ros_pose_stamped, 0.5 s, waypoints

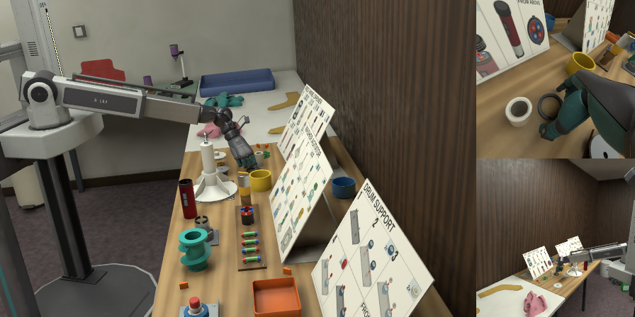R 694 322 781, 16 24 -96, 64 -76 -9, 49, tips 15 1 122, 15 94 121, 6 36 87, -9 31 79, -18 32 71. Base. Camera 1333 -1405 1555, -35 86 -37, 94 33 -10
pose: {position: {x: 0.6936, y: 0.3222, z: 0.7810}, orientation: {x: -0.931, y: -0.334, z: -0.117, w: 0.089}}
gripper: {position: 0.0487}
thumb: {thumb_x: 0.0152, thumb_y: 0.0012, thumb_z: 0.1221}
index: {index_x: 0.0154, index_y: 0.0938, index_z: 0.1213}
middle: {middle_x: 0.0062, middle_y: 0.0361, middle_z: 0.0869}
ring: {ring_x: -0.0087, ring_y: 0.0314, ring_z: 0.0787}
little: {little_x: -0.0179, little_y: 0.0319, little_z: 0.0707}
base: {forward: 0.0000, left: 0.0000, turn_left: 0.000}

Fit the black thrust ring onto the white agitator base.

pose: {position: {x: 0.6932, y: 0.3220, z: 0.7714}, orientation: {x: -0.931, y: -0.334, z: -0.117, w: 0.089}}
gripper: {position: 0.0482}
thumb: {thumb_x: 0.0152, thumb_y: 0.0016, thumb_z: 0.1218}
index: {index_x: 0.0154, index_y: 0.0945, index_z: 0.1209}
middle: {middle_x: 0.0062, middle_y: 0.0364, middle_z: 0.0861}
ring: {ring_x: -0.0087, ring_y: 0.0314, ring_z: 0.0779}
little: {little_x: -0.0174, little_y: 0.0321, little_z: 0.0712}
